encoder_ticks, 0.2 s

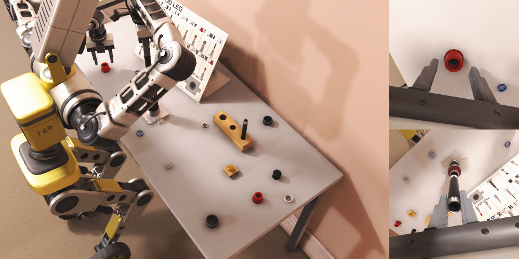R joints 130 16 -94 97 -51 93 -76, 334 -2 325, 0 -1 -100, 38 92 -1, 20. L joints 97 88 -112 132 -99 79 -68, 293 334 52, -1 0 -100, 92 -39 -1, 55. Torso joints 270. Base. Camera -117 -929 1186, 35 51 -78, 82 -57 0
3526,2226,979,3157,1465,3101,1179,20,3153,3045,775,3547,916,2950,1272,55,270,0,0,2048

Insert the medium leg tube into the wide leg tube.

3516,2225,976,3172,1456,3084,1189,0,3152,3046,775,3547,916,2950,1272,55,270,0,0,2048
